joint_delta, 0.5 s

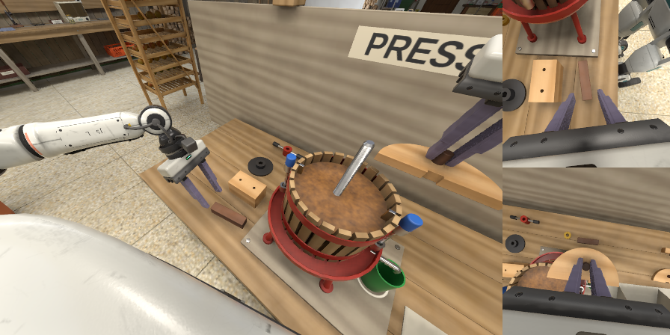R joints 126 41 -101 101 -75 94 75, 479 -199 329, 25 -7 -97, -28 -96 0, 17. L joints 57 77 -65 118 -79 74 -59, 362 259 89, -4 -40 -92, -100 9 0, 54. Torso joints 261. Base. Camera 143 31 530, 63 27 -73, 39 -92 0

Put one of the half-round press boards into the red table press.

R496334521470534472633483 L499500500500500498499500 T501 B500500500
